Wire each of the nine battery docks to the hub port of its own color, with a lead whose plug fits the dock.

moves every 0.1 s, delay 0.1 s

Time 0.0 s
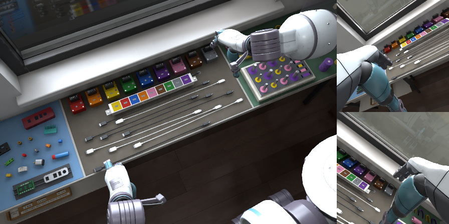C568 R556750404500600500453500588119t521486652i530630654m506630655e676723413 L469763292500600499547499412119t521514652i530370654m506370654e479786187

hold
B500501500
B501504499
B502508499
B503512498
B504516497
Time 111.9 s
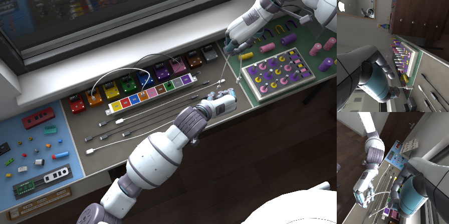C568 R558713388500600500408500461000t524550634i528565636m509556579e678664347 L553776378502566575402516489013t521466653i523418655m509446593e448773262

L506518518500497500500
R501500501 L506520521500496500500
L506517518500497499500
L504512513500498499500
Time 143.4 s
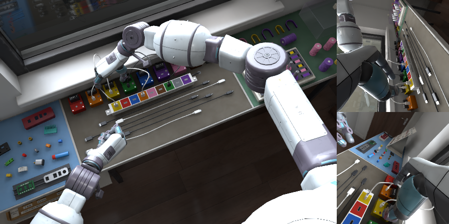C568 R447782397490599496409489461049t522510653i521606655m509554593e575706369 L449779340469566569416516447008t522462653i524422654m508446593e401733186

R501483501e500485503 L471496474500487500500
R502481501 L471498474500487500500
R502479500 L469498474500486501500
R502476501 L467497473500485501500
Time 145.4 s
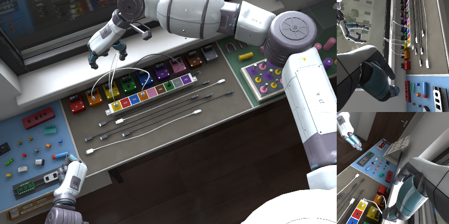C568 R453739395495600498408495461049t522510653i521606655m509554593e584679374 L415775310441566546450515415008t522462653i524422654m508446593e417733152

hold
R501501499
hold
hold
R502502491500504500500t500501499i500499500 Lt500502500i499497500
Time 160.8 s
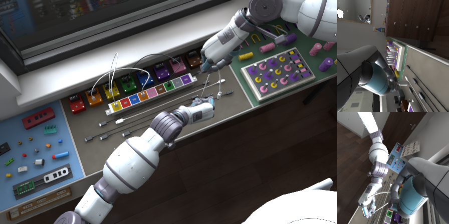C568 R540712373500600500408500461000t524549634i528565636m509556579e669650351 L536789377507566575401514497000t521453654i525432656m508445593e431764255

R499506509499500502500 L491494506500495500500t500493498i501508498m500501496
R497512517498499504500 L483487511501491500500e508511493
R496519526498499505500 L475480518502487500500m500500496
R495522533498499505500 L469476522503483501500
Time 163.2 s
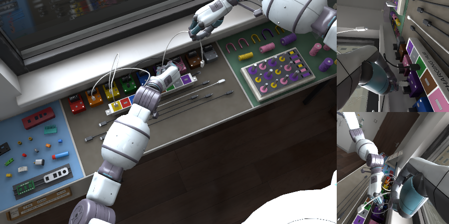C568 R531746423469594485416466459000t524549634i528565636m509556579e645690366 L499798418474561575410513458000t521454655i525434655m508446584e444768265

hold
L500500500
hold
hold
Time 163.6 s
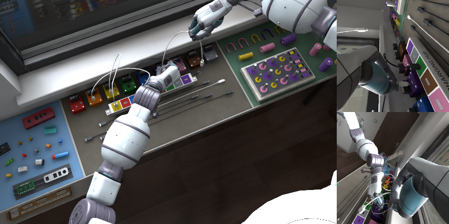C568 R531746423469594485416466459000t524549634i528565636m509556579e645690366 L499798418474561575410513458000t521454655i525434655m508445585e444768266

hold
hold
L500500500499500498500
L500500500499500497500
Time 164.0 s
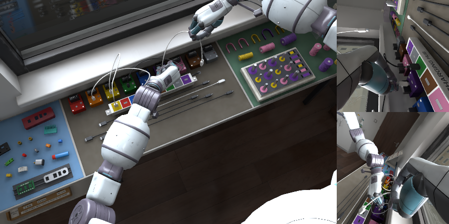C568 R531746423469594485416466459000t524549634i528565636m509556579e645690367 L499798418474561575410513458000t521454655i525434655m508445585e444768266

L499500500499500497500
L499500500499500497500
L499500500499501497500
R500501500 L500500500498501497500
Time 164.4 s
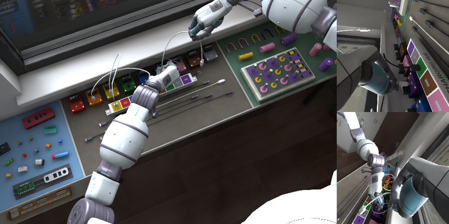C568 R531746423469594485416466459000t524549634i528565636m509556579e645690367 L499798418476564574411516457000t521454655i525434655m508445585e443767266

hold
L500500500499500498500
R501501500 L500503500
R500503500 L500505500
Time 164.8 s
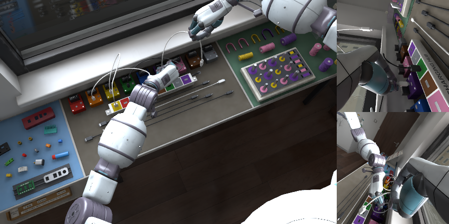C568 R531747423469594485416466459000t524549634i528565636m509556579e645690367 L499799418479566572411519458000t521454655i525434655m508445585e441766266

R500504500 L500506500
R500504500 L499507499
L499508499
L498510499t501489497
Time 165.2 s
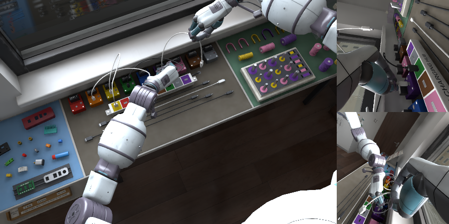C568 R531748423469594485416466459000t524549634i528565636m509556579e644691366 L499800418480566572411519458000t521454655i525434655m508445585e441766266

L498512499t501488497i502509497m500500499
L498514499t501487497i502510497m500500498
L498515500m500500497
L498515500t504487497i502511497m500500497
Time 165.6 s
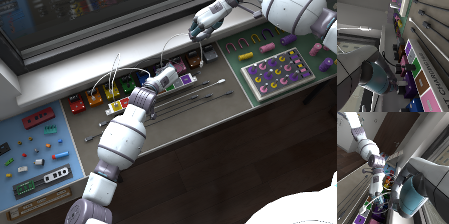C568 R531748422469594485416466459000t524549634i528565636m509556579e644691366 L498802418480565573411519458000t518453654i525434655m508445584e441766266

L497511501t506490497i501510497
hold
hold
hold
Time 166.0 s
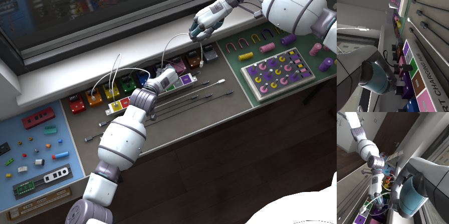C568 R531748422469594485416466459000t524549634i528565636m509556579e644691366 L499803417480565573411520458000t515450653i525434656m508445581e441767265

hold
hold
R499500503
R498500504
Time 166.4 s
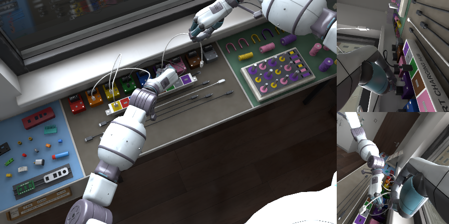C568 R531748422469594485416466459000t524549634i528565636m509556579e644691366 L499803417480565573411520458000t515451653i525434655m508445581e441767265

R498500503
hold
hold
L498505501i502510497m500500501
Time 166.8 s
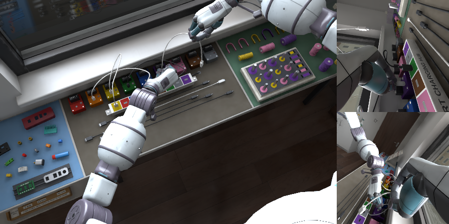C568 R531748423469594485416466459000t524549634i528565636m509556579e644691367 L499803417480565573411520458000t515451653i525434655m508445581e441767265

L500501501t507496499i501504499m500500503
L500500501t506507500i499493500m500500507
L500500501t506514500i498484500m500500508
L500499501t503515500i497481500m500500507
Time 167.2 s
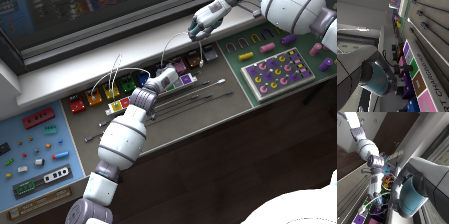C568 R530748423469594485416466459000t524549634i528565636m509556579e644691367 L499803417480566572411519458000t520454653i525433656m508445586e441767265

L500497499t501510500i498482499m500500505
L502492491t500504500i499495499
L505486482i500501499
L509479474
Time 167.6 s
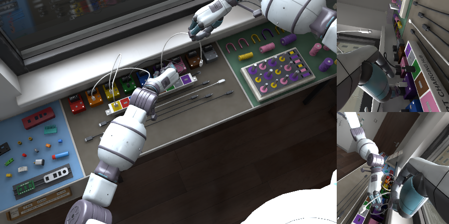C568 R531748423469594486416466459000t524549634i528565636m509556579e644691367 L499800415480566572411519458015t521466653i522415655m508445593e441767265

L512474469
L516470465499500501500i500501500
R500501499 L519468463e501510481
R501502494500503500500 L521467462499501501500e502509482
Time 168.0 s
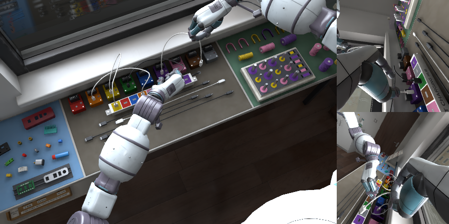C568 R530748423469594485416466459000t524549634i528565636m509556579e644691367 L505788402479566572411518458014t521466653i523417655m508445593e439770256

R502503487500506500500 L521468461e502508484
R502502478500510500500 L524469461500500502500e504507487
R503504471500513500500 L527472461e507508490
R503504468500515500500 L531474461e511510493
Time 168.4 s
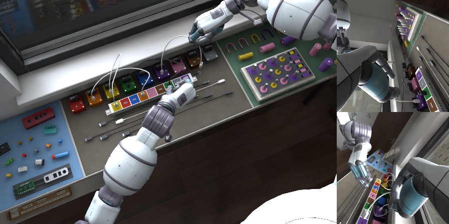C568 R531749417468594489411466468000t524549634i528565636m509556579e651690364 L514774385478566572411516458014t521466653i523418655m508445593e440774249

R503504467500515501500 L533476462e515511495
R503505467500515501500 L535481464499501501500e520513497
R503504468500515500500 L534483468e522512499
R502504469500515500500 L530489474e520511500
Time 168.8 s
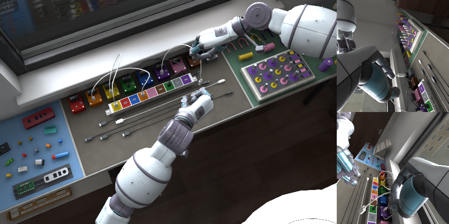C568 R532751403467594497406466489000t524549634i528565636m509556579e667687355 L528764369479566572410516459014t521466653i523418655m508445593e446778247

R502504471500514501500 L522493481e516509501
R501504477500510501500 L512497490e510505501
R501502485500507501500 Le504502500
R500500493 L500500501
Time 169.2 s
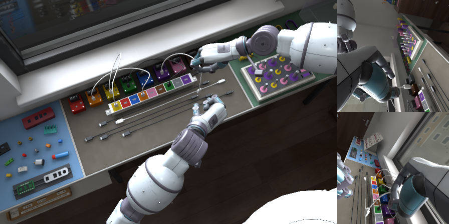C568 R533752392466594503406466506000t524549634i528565636m509556579e676681349 L536761362478566572410515459014t521466653i523418655m508445593e453782246

hold
R500501500
R500500500499500500500
hold
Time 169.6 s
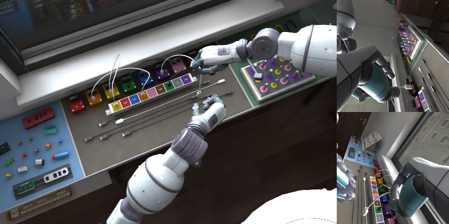C568 R533752391466594504406466508000t524549634i528565636m509556579e677680349 L536761363478566572410515459014t521466653i523418655m508445593e453782247

hold
hold
R500501500
R501501499
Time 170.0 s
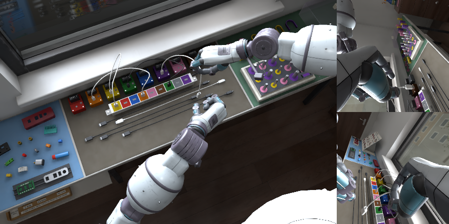C568 R533752391466594503406466508000t524549634i528565636m509556579e677680349 L536761363478566572410515459014t521466653i523418655m508445593e453782247

hold
hold
hold
hold
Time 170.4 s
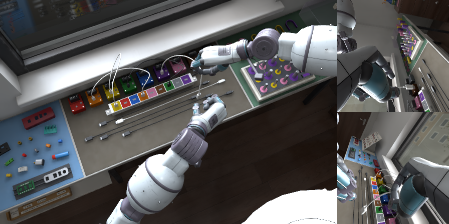C568 R533752391466594503406466508000t524549634i528565636m509556579e677680348 L536761363478566572410515459014t521466653i523418655m508445593e453782247

hold
L501505506500497501500
L502511513499495501500
L503516519498493502500
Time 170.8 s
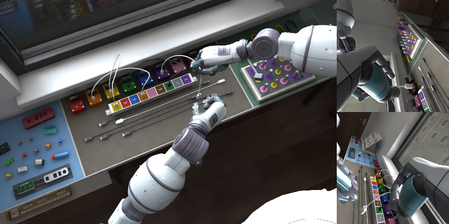C568 R533752391466594503406466508000t524549634i528565636m509556579e677680348 L536763364476566571411515457014t521466653i523418655m508445593e454782247

L503517522497492503500
L502515520498493502500
L502511514499495501500
L501506506499497501500
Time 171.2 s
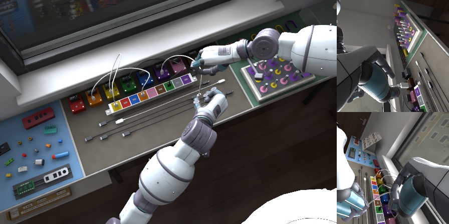C568 R533752391466594503406466508000t524549634i528565636m509556579e677680348 L536770373467568566416511447014t521466653i523418655m508445593e463785251

hold
L499500500
hold
L499501501t500498500i500502500
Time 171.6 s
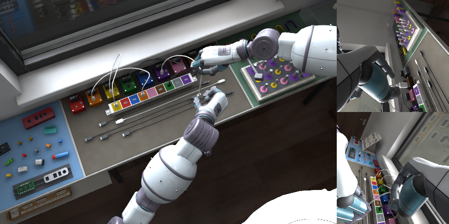C568 R533752391466594503406466508000t524549634i528565636m509556579e677680348 L536770373466568565417510446014t521466653i523418655m508445593e465785252

L498502505t500494500i501505500
L495505510
L494506511t500495500i501505500
L495505509t500495500i500505500
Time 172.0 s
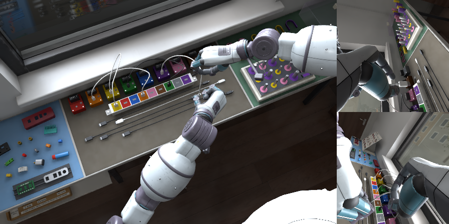C568 R533752391466594503406466508000t524549634i528565636m509556579e677680348 L535772376465568565417509446007t522461653i524422655m508445593e464785253

L498502505t500495500i500505500
L499501502t500495500i501505500
Lt500495500i501505500
L499501501t500495500i501505500
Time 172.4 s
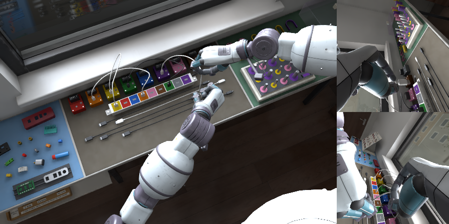C568 R533752391466594503406466508000t524549634i528565636m509556579e677680348 L534773378466568565416509446000t522455654i524428655m508445593e464784254

Lt499495500i500505500
Lt499495500i500505500
Lt500497499i500503499
Lt500493498i501507498m500500498
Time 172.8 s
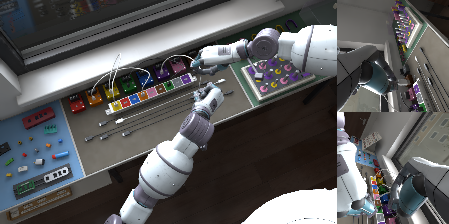C568 R533752391466594503406466508000t524549634i528565636m509556579e677680348 L534773378466568565416509446000t521452654i524431656m508445593e464784254

Lt501492498i501508498m500501496
hold
R499504505500498500500 L499503504500501499500t500490498m500500496
R496511513500495501500 L497507513501503499500i501507498m500500497
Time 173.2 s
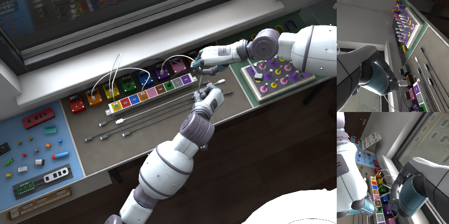C568 R533752391466594503406466508000t524549634i528565636m509556579e677680348 L534773378466568565416510446000t521453654i525433656m508446589e464784254

R493519524500492502500 L494513523502506499500m500499497
R491524534499489503500e476533515 L492517531503509499500
R489526541499487504500e467535518 L490519535503510498500t501491498
R487526543499487504500e460535520 L488519537503510498500t501490497i502509497m500500499
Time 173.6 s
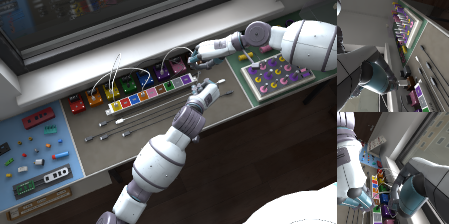C568 R530760402463593497407463495000t524549634i528565636m509556579e670690353 L532779389473566570412512454000t521452655i524432656m508445586e459781256

R486525542500487504500e454537519 L487518537503509498500i502510497m500500498
R485527540500487504500e449541517 L487519535502506499500t501489497i502511497m500500497
R485526536500488504500e446541514 L488518533
R487525530500489503500e447534511 L490521527
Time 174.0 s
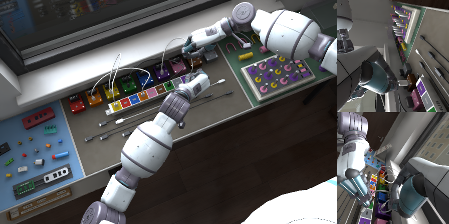C568 R524771419458590488413456478000t524549634i528565636m509556579e651707361 L527787404481564574408515464000t522452655i525433656m509445583e451774264

R491521522501490502500e454526507 L493522518
R494515512501492501500e465518504 L496521509
R497511505501495500500e478511502 L498516503i501511497m500500499
Lt500492497i501509497m501500500
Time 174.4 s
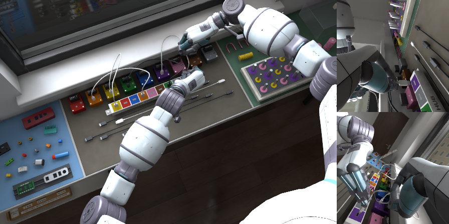C568 R520779427456588482419452466000t524549634i528565636m509556579e631719364 L524797412482564574408515464000t521451655i525432656m509445582e452772268

L501502500m500500501
R500500500 L501501500i501508498m500500502
Lm500500502
Lm500500502
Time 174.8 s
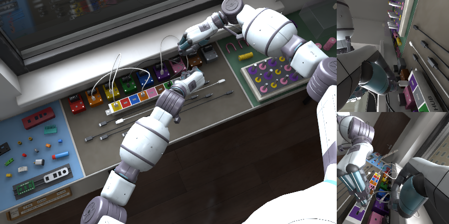C568 R520780427457588482419453465000t524549634i528565636m509556579e629720364 L525797412482564574408515464000t521453654i525433656m509445583e452772268

hold
L500500499500501499500
R501501500 L500500499500503499500
L499501500499503500500
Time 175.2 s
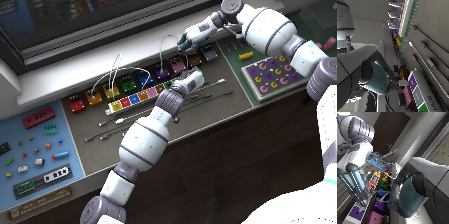C568 R520780427457588482419453465000t524549634i528565636m509556579e629720364 L525798411483564575408516465000t521452654i525433656m509445585e451772268

R500501500 L498501500499503500500
L499501500499503499500
R500501500 L499501500499503499500
R500501500 L500500500500503499500
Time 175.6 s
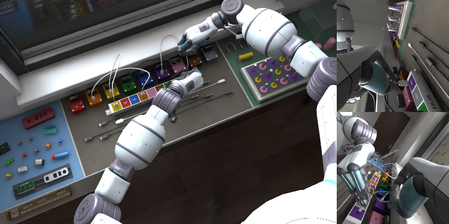C568 R520780427457588482419453465000t524549634i528565636m509556579e629720364 L524798411487565574406516469000t521452654i525433656m509445585e447769269

R500501500 L499500500500503500500
R500503500 L500503499499502500500
R500505500 L500504500
R500506500 L500505500
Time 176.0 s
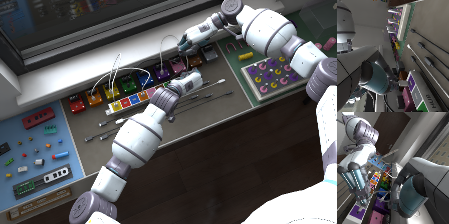C568 R520781427457588482419453465000t524549634i528565636m509556579e629721364 L524799411489566575405516472000t521452654i525433656m509445585e445766270

R500506500 L499506500
R499505500 L499508499
L498510499t500490498i501508498
L497512499i502509497
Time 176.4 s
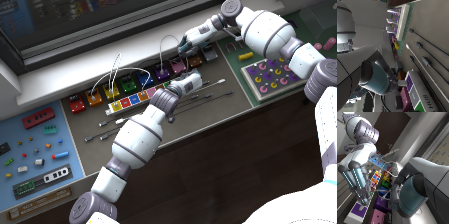C568 R520783427457588482419453465000t524549634i528565636m509556579e628722364 L524800411490565575405516473000t521452654i524432656m509445585e445766270

R500501501 L497514499t501489497i502510497m500500499
L498514500t504490497i502512496m500500498
L498515500m500500497
R500500501 Li502512497
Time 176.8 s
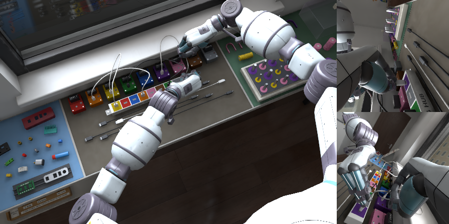C568 R520783427457588482419453465000t524549634i528565636m509556579e627722364 L524803411490565575405517473000t516449653i524431656m509445584e444767269

L497510500
hold
hold
hold
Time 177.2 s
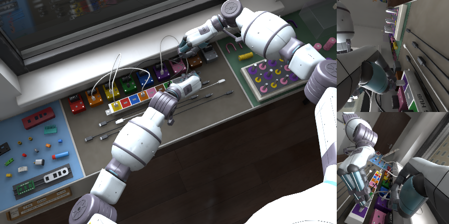C568 R520784427457588482419453465000t524549634i528565636m509556579e628722364 L524803410490565575405517473000t516448653i524431656m509445582e444767269

hold
R499499503
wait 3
Rt501509496i501492496m500500501 L499505501t506494499i502511497m500500501
Rt500496507i498507509m500499505 L500501501t506501500i501504499m500500504
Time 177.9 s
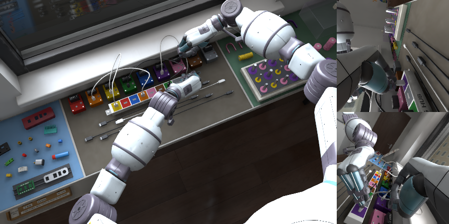C568 R520783427457588482419453465000t524549634i528565636m509556579e627722364 L524803410490565575405517473000t516448653i524431656m509445582e444767269

Rt499474517i495529517m500500507 L500500501t506509500i499491500m500501509
Rt498465517i494537516m500498510 L499500501t505512500i498487500m500501509
Rt499469511i497529508m500499509 Lt502512500i498486500m500500507
Rt500483503i499516502m499500507 L500498498t500507500i499495498
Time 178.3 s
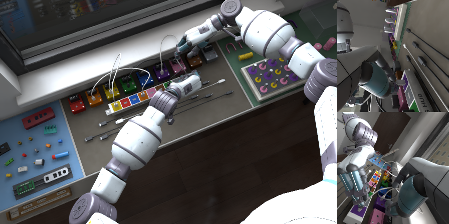C568 R520783428457588482419453465032t523522651i522596653m509554588e627722364 L523803411489566575405516472003t521458653i523423656m509446591e444767269

R500499500501500497500t499492501 L502492491t500502500i500501499
R500498500502500493500i499503501m500501501 L503486483
R500495500504500491500 L505481474500499500500
R499495499504500491500 L507477466500497500500i500501500
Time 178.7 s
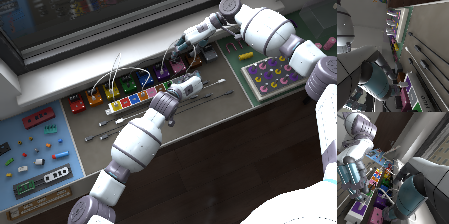C568 R520782428462591484416459464049t522510653i521606655m508554593e628720365 L524798406489566575405516472008t521462653i523421655m509446593e443767267

R500496499504500491500 L510475460500495500500
R500495500504500490500 L511474457500493500500
R500495500504500490500e500481506 L506475455500492500500
R500495499504500491500e499481506 L499477455500492501500
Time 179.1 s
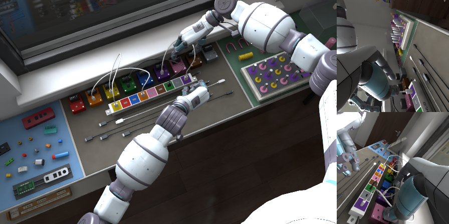C568 R520780428476596490411474462050t522510653i521606655m509555593e629714367 L528787388484566574408516465007t521462653i523422655m509446593e445775255

R500496500504500491500 L485482456500493501500
R499495500504500490500 L473487459500493500500
R499494499503500491500 L463493464499494500500
R499489500503499492500 L458496469499495500500
